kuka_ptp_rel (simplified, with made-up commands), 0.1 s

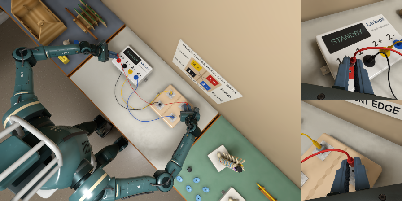R joints 66 45 -77 57 -66 42 -53, 663 -285 121, 51 51 -69, 71 -71 0, 11. L joints 69 62 -91 88 -79 26 -27, 578 279 124, 56 -47 -68, -64 -77 1, 11. Torso joints 449. Base. Camera 410 -205 1177, 11 10 -99, 70 -71 0

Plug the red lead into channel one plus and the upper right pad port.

R: PTP_REL {A1 -0.52, A2 -0.18, A3 0.23, A4 -0.41, A5 0.24, A6 -0.17, A7 -0.67}
R: GRIP(0.3)
L: PTP_REL {A1 -0.63, A2 -0.23, A3 0.14, A4 -0.44, A5 0.32, A6 -0.37, A7 -0.67}
L: GRIP(0.0)
